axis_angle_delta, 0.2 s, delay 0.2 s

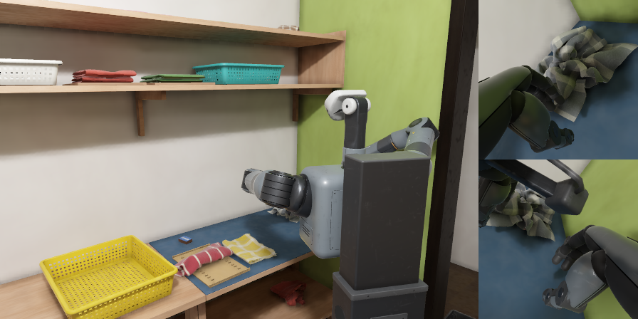R 600 -210 98, 6 0 -100, 100 -5 6, 40, tips 17 18 123, 26 74 124, 6 75 124, -15 76 121. L 674 -56 53, 2 1 -100, -98 -19 -3, 40, tips 17 -19 124, 26 -75 125, 6 -75 125, -15 -75 121. Base. Camera -868 504 663, 96 -17 -20, -18 -98 -2

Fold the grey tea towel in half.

right position: 0.0 0.0 0.0; gripper: 4.0; thumb: 0.0 0.0 0.0; index: 0.0 0.0 0.0; middle: 0.0 -0.1 0.0; ring: 0.0 0.0 0.0
left position: 1.0 -1.3 -1.7; rotation: 0.00 0.09 1.00 3.3; gripper: 4.0; thumb: 0.0 0.0 0.0; index: 0.0 0.0 0.0; middle: 0.0 0.0 0.0; ring: 0.0 0.0 0.0
base: 0.0 0.0 0.0
